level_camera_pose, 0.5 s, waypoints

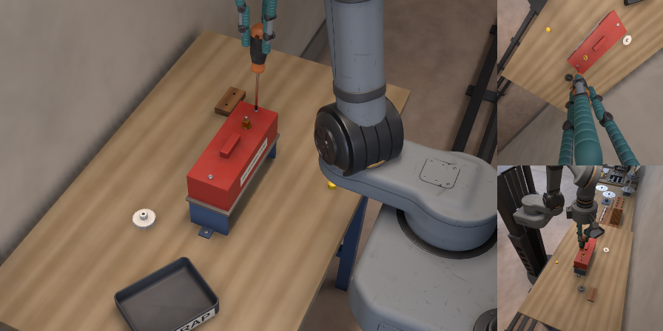R 22 746 981, -1 100 0, -47 0 -88, 31. Base. Camera 1059, 0 74 67, 100 0 0
R505686495499600500453500412031 B500500500

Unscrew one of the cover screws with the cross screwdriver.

R505687496500600501482501402020
